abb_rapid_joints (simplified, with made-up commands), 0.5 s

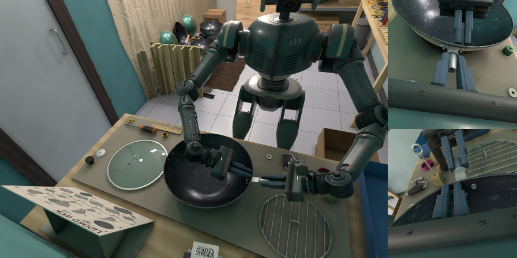R joints 66 22 -78 53 -34 62 95, 564 4 100, -9 95 -31, 99 4 -15, 8. L joints 62 29 -63 58 -53 67 -83, 580 68 105, 0 -90 -43, -100 0 -1, 14. Torso joints 351. Base. Camera 1004 55 748, -63 -35 -69, -40 91 -10
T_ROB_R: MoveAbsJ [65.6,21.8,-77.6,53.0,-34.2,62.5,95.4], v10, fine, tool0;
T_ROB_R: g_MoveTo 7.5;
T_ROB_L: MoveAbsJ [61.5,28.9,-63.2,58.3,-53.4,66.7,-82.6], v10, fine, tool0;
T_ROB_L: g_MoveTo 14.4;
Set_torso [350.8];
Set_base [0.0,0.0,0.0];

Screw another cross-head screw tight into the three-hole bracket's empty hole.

T_ROB_R: MoveAbsJ [65.5,20.9,-77.1,51.3,-34.6,64.1,91.7], v20, fine, tool0;
T_ROB_R: g_MoveTo 14.5;
T_ROB_L: MoveAbsJ [61.4,28.8,-63.1,58.2,-53.2,66.7,-82.5], v10, fine, tool0;
T_ROB_L: g_MoveTo 0.0;
Set_base [0.0,-0.2,0.0];
